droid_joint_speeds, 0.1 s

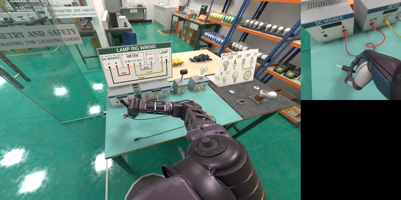R joints 40 44 -57 109 37 -78 131, 501 -126 885, 21 62 -76, 43 -76 -50, 2, tips 14 29 90, 15 48 92, 5 38 53, -9 36 47, -18 35 43. Torso joints 718. Base. Camera 116 -48 1438, 56 -39 -74, -57 -82 0

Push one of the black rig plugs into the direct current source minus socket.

[0.28, -0.22, -0.17, -0.42, 0.12, -0.05, 0.57, 1.00, 0.000, 0.000, 0.000, 0.000, 0.000, 0.000, 0.000, 0.000, 0.000, 0.000, 0.000, 0.000, 0.000, 0.000, 0.000, -0.001, 0.000, 0.000, 0.00]
